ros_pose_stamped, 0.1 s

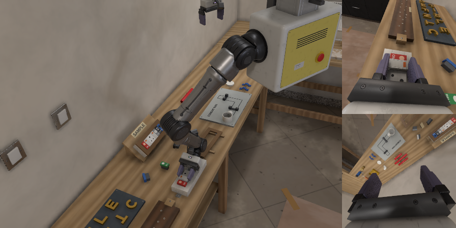R 444 68 630, 0 0 -100, 0 100 0, 94. L 105 477 67, -48 79 -39, 85 52 0, 44. Base. Camera -789 943 1208, 72 -35 -60, -49 -86 -9
right_pose: {position: {x: 0.4438, y: 0.0679, z: 0.6300}, orientation: {x: 0.000, y: 1.000, z: 0.000, w: 0.000}}
right_gripper: {position: 0.0940}
left_pose: {position: {x: 0.1049, y: 0.4769, z: 0.0669}, orientation: {x: -0.408, y: -0.728, z: -0.270, w: 0.481}}
left_gripper: {position: 0.0435}
base: {forward: 0.0000, left: 0.0000, turn_left: 0.000}

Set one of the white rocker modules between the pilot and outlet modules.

right_pose: {position: {x: 0.4437, y: 0.0678, z: 0.6299}, orientation: {x: 0.000, y: 1.000, z: 0.000, w: 0.000}}
left_pose: {position: {x: 0.1049, y: 0.4769, z: 0.0629}, orientation: {x: -0.405, y: -0.730, z: -0.268, w: 0.481}}
left_gripper: {position: 0.0555}
